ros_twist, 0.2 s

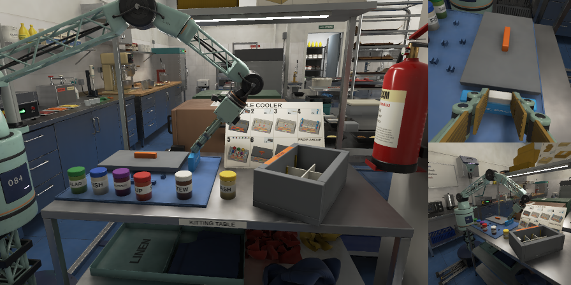R 782 247 964, -64 2 -77, 2 100 1, 43. Base. Camera 988 -861 1302, -12 95 -28, 99 12 -2

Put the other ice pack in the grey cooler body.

twist: {linear: {x: 0.005, y: -0.001, z: 0.071}, angular: {x: 0.00, y: 0.00, z: 0.00}}
gripper: {position: 0.031}
cmd_vel: {linear: {x: 0.000, y: 0.000}, angular: {z: 0.00}}
